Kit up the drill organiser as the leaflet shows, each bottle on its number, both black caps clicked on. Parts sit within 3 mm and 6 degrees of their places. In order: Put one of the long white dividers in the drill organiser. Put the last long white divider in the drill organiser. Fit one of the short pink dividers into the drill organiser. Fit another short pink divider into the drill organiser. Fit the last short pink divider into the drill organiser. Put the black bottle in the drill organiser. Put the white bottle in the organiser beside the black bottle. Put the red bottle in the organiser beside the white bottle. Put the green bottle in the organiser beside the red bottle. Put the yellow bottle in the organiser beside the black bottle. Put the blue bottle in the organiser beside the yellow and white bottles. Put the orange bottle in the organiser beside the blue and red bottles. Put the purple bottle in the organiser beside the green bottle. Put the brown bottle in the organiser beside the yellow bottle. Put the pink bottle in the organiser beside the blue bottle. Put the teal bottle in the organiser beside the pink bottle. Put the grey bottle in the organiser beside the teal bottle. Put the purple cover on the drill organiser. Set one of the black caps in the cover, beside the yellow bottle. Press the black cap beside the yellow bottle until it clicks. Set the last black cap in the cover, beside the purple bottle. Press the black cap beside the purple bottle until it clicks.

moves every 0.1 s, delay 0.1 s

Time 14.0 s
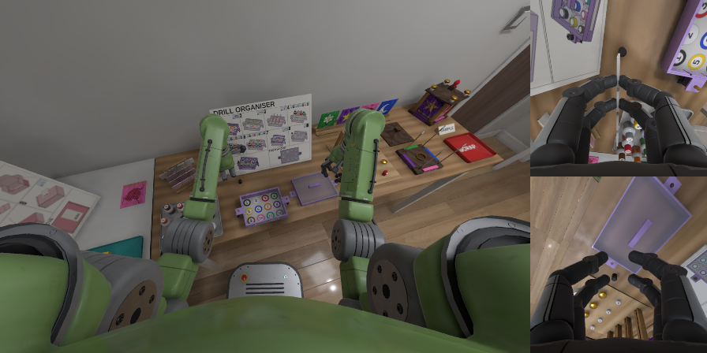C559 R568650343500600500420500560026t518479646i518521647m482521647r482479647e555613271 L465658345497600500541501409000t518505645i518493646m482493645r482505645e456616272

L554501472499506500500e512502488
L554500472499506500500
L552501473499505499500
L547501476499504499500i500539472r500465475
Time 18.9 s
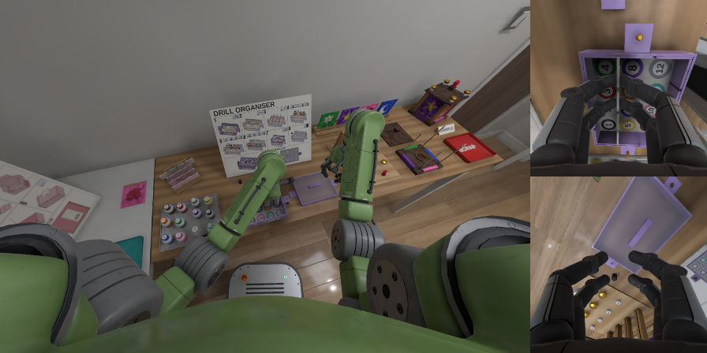C559 R568650343500600500420500560026t518479646i518521647m482521647r482479647e555614271 L505671326500600503525503403001t518507646i518490646m482491646r482508646e463622260

Lt500506500i500495500m500495500r500505500
Lt500506500i500495500m500495500r500506500
Lt500505501i500497501
Lr500502501
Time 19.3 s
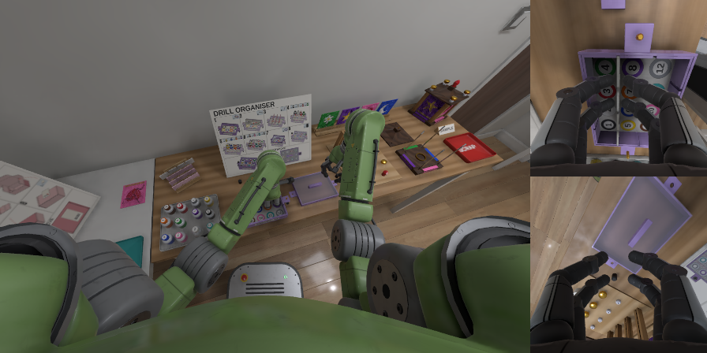C559 R568650343500600500420500560026t518479646i518521647m482521647r482479647e555614271 L505671326500600503525503403011t518513646i518486646m482487646r482513646e463622260

hold
L500498499t500498500i500502500m500502500r500498500
L500491499t500496499i500506498m500505499r500495498
L497483500t500488495i500518492m500517493r500483492
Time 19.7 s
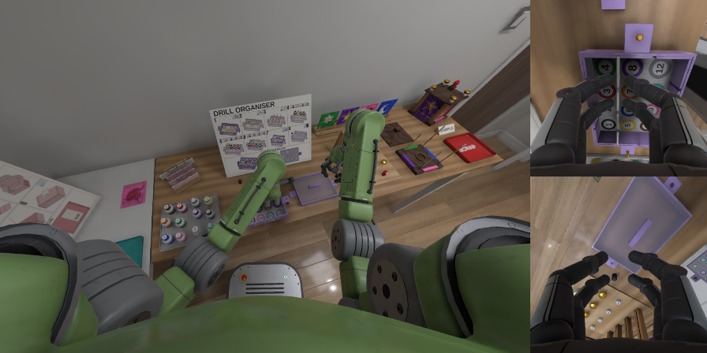C559 R568650343500600500420500560026t518479646i518521647m482521647r482479647e555614271 L505671326500600503525503403011t518513646i518486647m482486646r482513646e463622260

L488478505500499499500t500499499i500503499m500502499r500497499
L476478510500497499500t500494497i500510496m500509496r500490496
L460485517499495500500t500504502i500493503m500494503r500506503
L449492522499494501500e491499508
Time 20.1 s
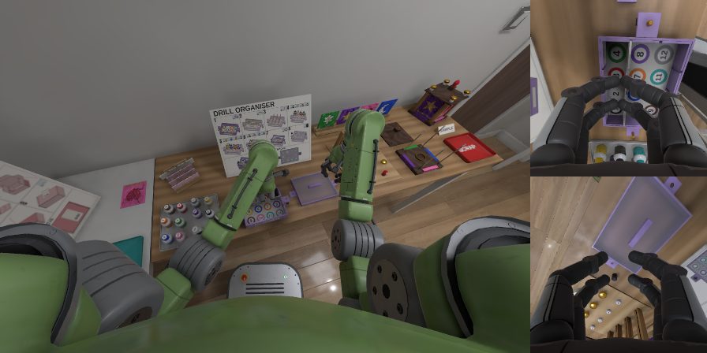C559 R568650343500600500420500560026t518479646i518521647m482521647r482479647e555614271 L497662329501600503528503404000t518508644i518495643m482493644r482506644e461618261

L444497525500494501500i500493503r500506503e490502510
L443499525500493500500t500502501e490501512
L443500525500493500500e489500515
Re500499501 L443500525500493501500e489501519
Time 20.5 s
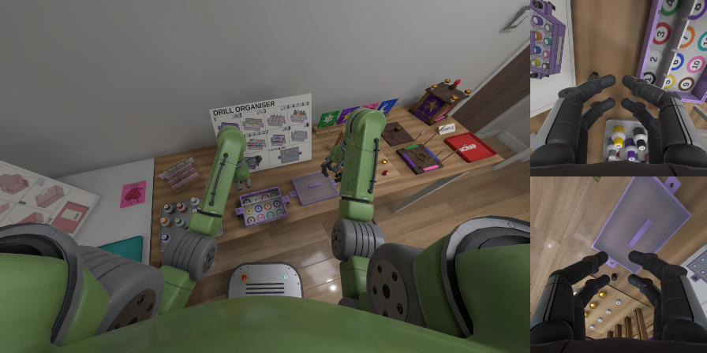C559 R568649343500600500420500560026t518479646i518521647m482521647r482479647e555613271 L474660340501600502538502407008t518512646i518488647m482488646r482512647e457617265

L443499525500492501500
L443499525500492501500
L443500525500492501500
L443500525500492501500
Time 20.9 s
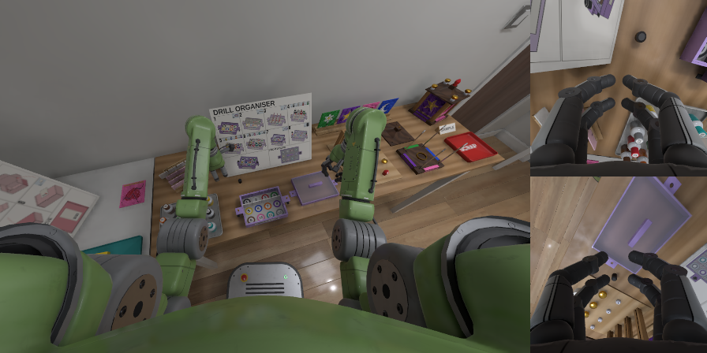C559 R568648343500600500420500560026t518479646i518521647m482521647r482479647e555612271 L449660351500600501548501412008t518512646i518488647m482488646r482512647e451616274

L443499525500493501500
L444499525500493501500
L444499525501493501500
L445499525501494501500
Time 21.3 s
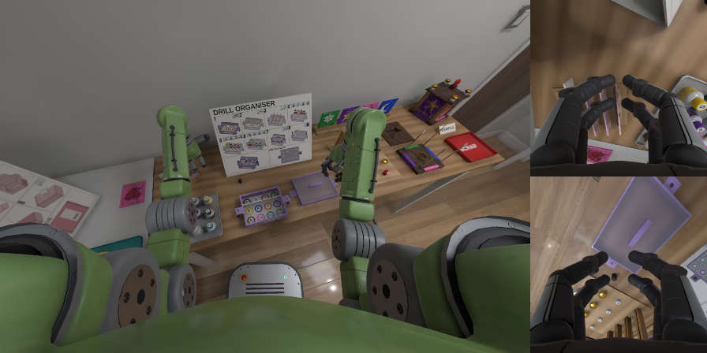C559 R568648343500600500420500560026t518479646i518521647m482521647r482479647e555612271 L425660361500600499557499418008t518512646i518488647m482488646r482512647e443612286

L451500522501495501500
L460503518501496501500
L476508511501497501500
L490511505
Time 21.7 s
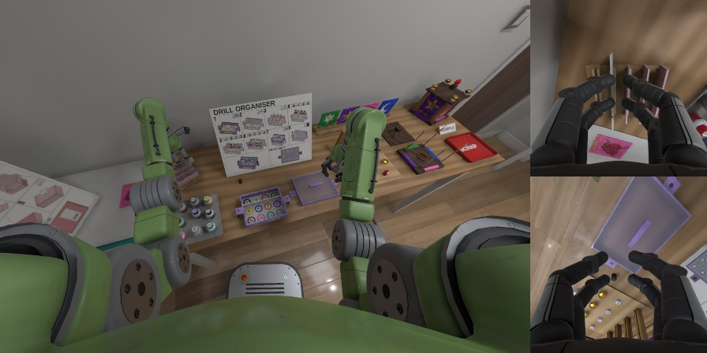C559 R568648342500600500420500560026t518479646i518521647m482521647r482479647e555612271 L406661370500600499563499422008t518512646i518488647m482488646r482512647e432607297

L498508501
hold
hold
L501499500500500500500
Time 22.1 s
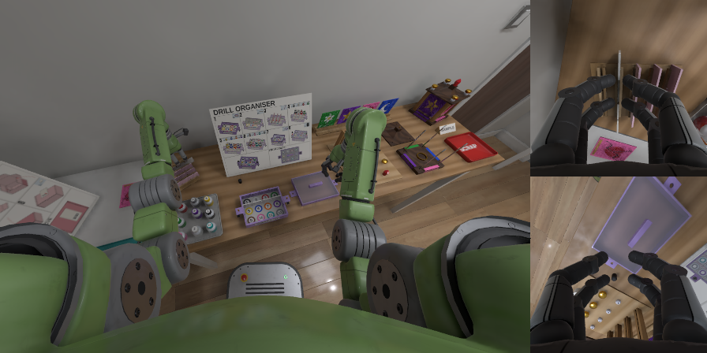C559 R568648342500600500420500560026t518479646i518521647m482521647r482479647e555612271 L404664371500600500564500423008t518512646i518488647m482488646r482512647e431608298

hold
hold
hold
hold
L501499498
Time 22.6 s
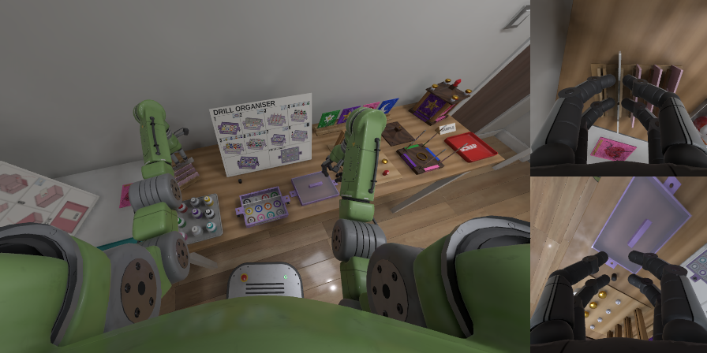C559 R568648342500600500420500560026t518479646i518521647m482521647r482479647e555612271 L404664371500600500564500423008t518512646i518488647m482488646r482512647e431607299

hold
L501499499
hold
L501499499
hold
L500503499
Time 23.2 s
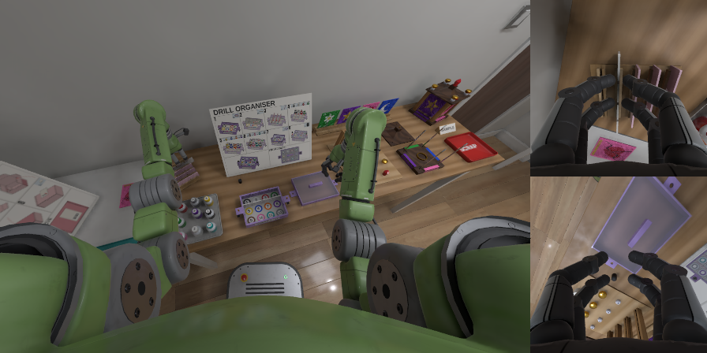C559 R568648342500600500420500560026t518479646i518521647m482521647r482479647e555612271 L404664371500600500564500423008t518512646i518488647m482488646r482512647e431607298

L500509499
L500513499
L500512499
L500507499
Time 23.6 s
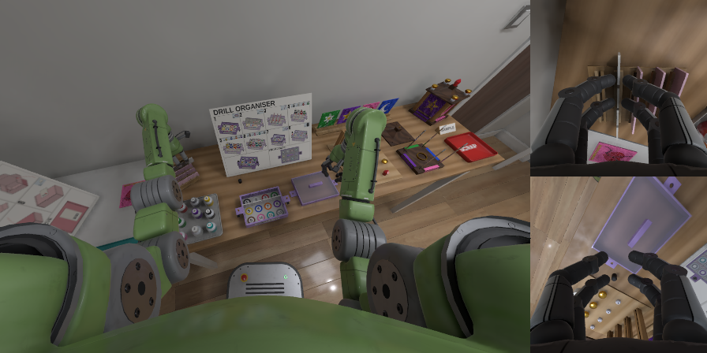C559 R568648343500600500420500560026t518479646i518521647m482521647r482479647e555612271 L404668371500600500564500423008t518512646i518488647m482488646r482512647e431609298

hold
hold
Li500501500r500499500
Lt500496500i500505500m500505500r500495500
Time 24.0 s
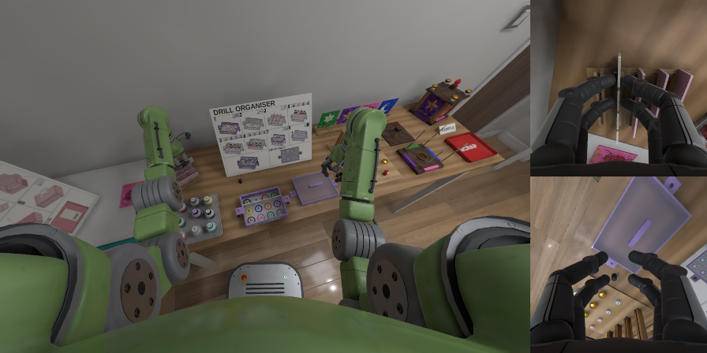C559 R568648342500600500420500560026t518479646i518521647m482521647r482479647e555612271 L404670371500600500564500423008t518512646i518488647m482488646r482512647e431610298

hold
Lt500496500i500505500m500505500r500495500
Lt500496500i500505500m500505500r500495500
Lt500495498i500509496m500509496r500491496
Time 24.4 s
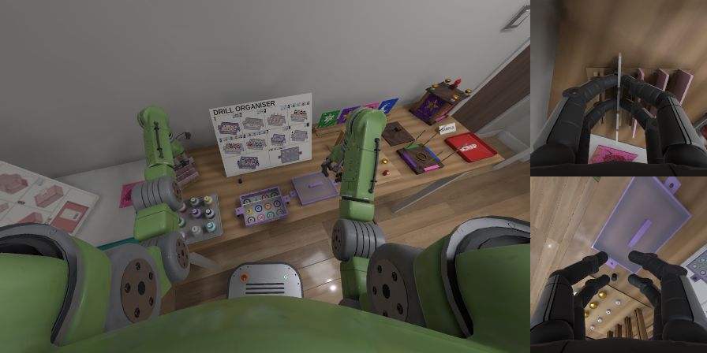C559 R568648342500600500420500560026t518479646i518521647m482521647r482479647e555612271 L404670371500600500564500423001t518509647i518492647m482491647r482508647e431610298

Lt500484491i500524485m500524486r500475485
Lt500475484i500537473m500536474r500463473
Lt500473482i500538471m500538471r500461470
Lt500474483m500537472r500462471
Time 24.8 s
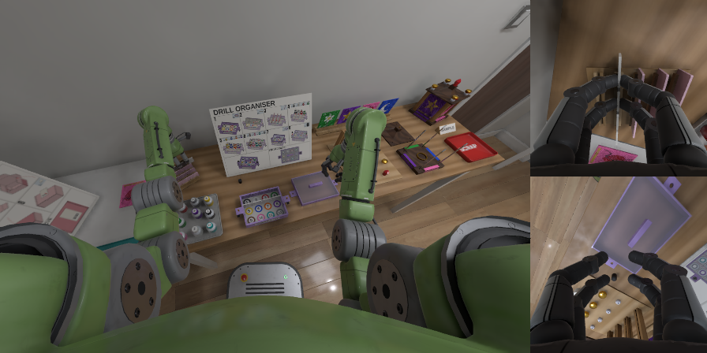C559 R568648342500600500420500560026t518479646i518521647m482521647r482479647e555612271 L404670371500600500564500423000t518506645i518494646m482494646r482506646e431610298

L501494499r500462472
L501487499m500537473
L505478496
L513471492500502500500
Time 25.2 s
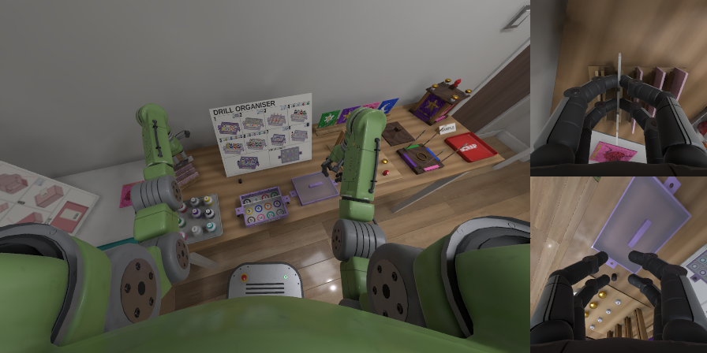C559 R568648342500600500420500560026t518479646i518521647m482521647r482479647e555612271 L405666371500600500564500423000t518506645i518494646m482494646r482506646e431609298

L526473485500504500500
L541481478500505500500
L550490473499505500500
L553496471499506500500
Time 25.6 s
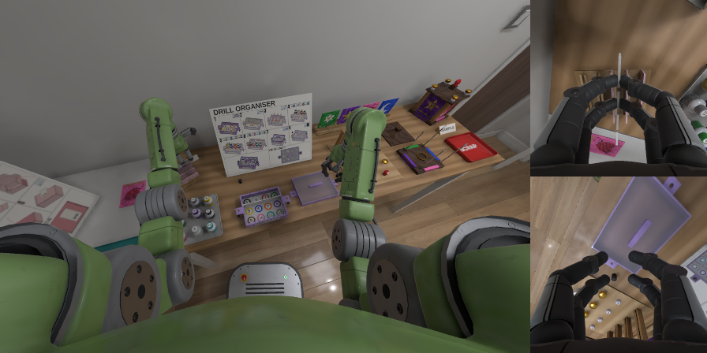C559 R568648342500600500420500560026t518479646i518521647m482521647r482479647e555612271 L417657364499600501559501419000t518506645i518494646m482494646r482506646e437608292

L554499470499506500500
L555500470498506500500
L555500471498506500500
L554500470499507500500
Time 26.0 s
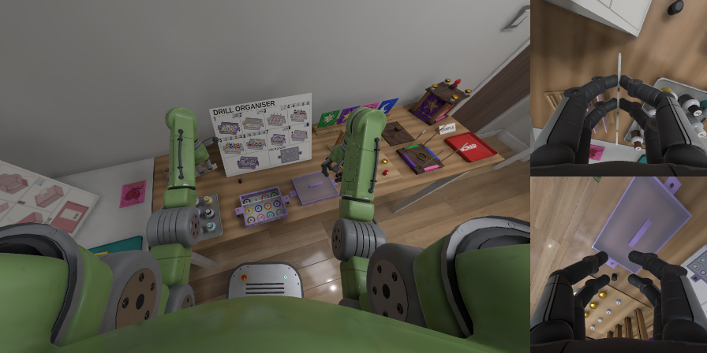C559 R568649343500600500420500560026t518479646i518521647m482521647r482479647e555612271 L440656352498600500552501415000t518506645i518494646m482494646r482506646e447610278

L554501470499507500500
L554501470499507500500
L554500471499506499500
L554500471499506499500
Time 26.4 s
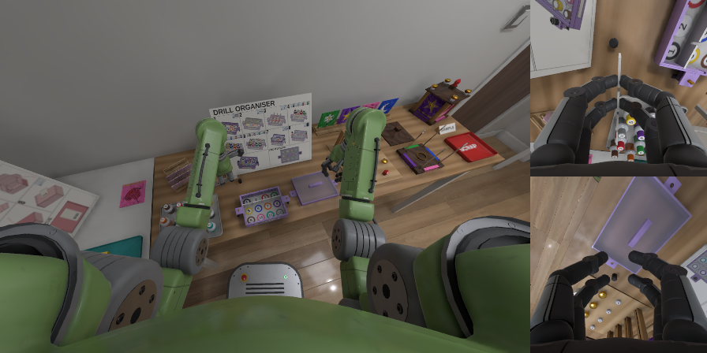C559 R568649343500600500420500560026t518479646i518521647m482521647r482479647e555612271 L463656340497600500543501410000t518506645i518494646m482494646r482506646e454610266

L554501470498506500500
L554500470499506500500
L554500470499506499500
L553501470499506499500
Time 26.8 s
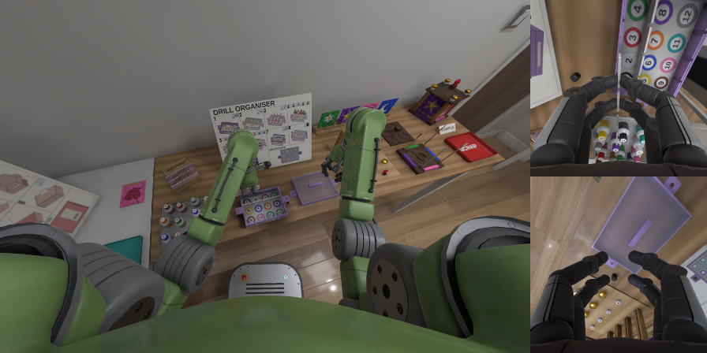C559 R568649343500600500420500560026t518479646i518521647m482521647r482479647e555612271 L486656328496600500535501406000t518506645i518494646m482494646r482506646e458611260

L549501473499505500500
L543502476499504500500
L530507483499503499500
L514513491
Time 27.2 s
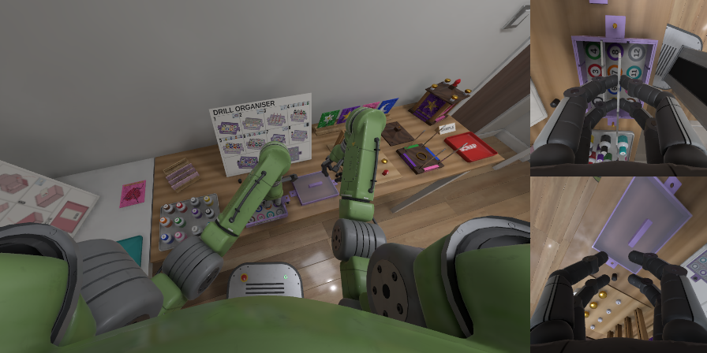C559 R568649343500600500420500560026t518479646i518521647m482521647r482479647e555612271 L506657317496600499528501404000t518506645i518494646m482494646r482506646e462611258

L504512496
L500506498
hold
hold
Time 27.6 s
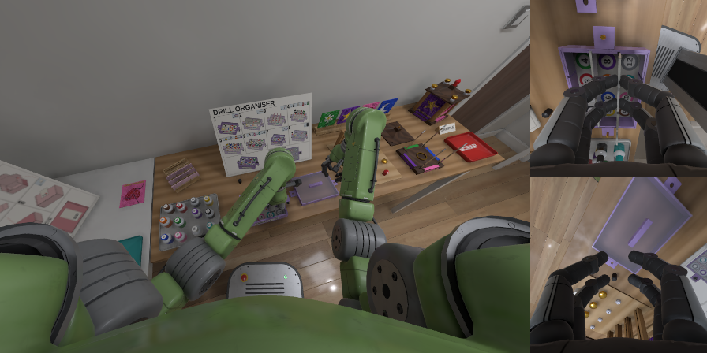C559 R568649343500600500420500560026t518479646i518521647m482521647r482479647e555612271 L508661316496600499528500404000t518506645i518494646m482494646r482506646e463613258

L500500499
hold
hold
L499500500
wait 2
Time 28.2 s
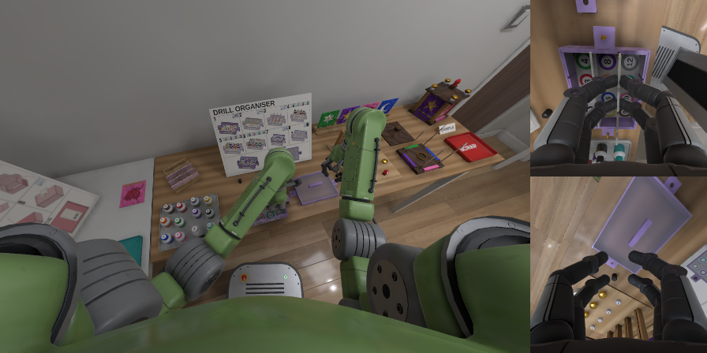C559 R568649343500600500420500560026t518479646i518521647m482521647r482479647e555612271 L508661316497600499528500404000t518506645i518494646m482494646r482506646e463613258

hold
L499500499501500500500
L498501499502500500500
L499503498e500507499
L499504498
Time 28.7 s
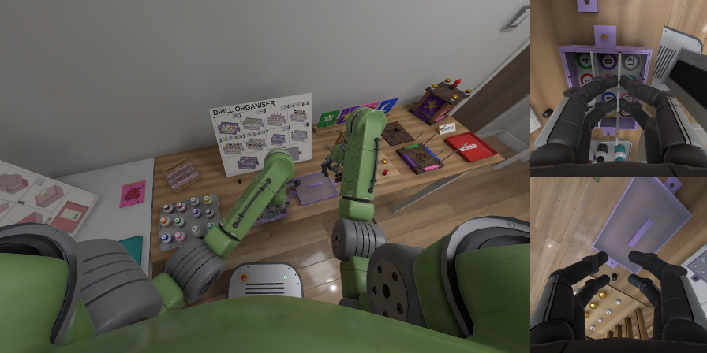C559 R568648343500600500420500560026t518479646i518521647m482521647r482479647e555612271 L507662316497600500528501404000t518506645i518494646m482494646r482506646e462613257

L500503499
L501502500
L501503500
L500504499501501499500
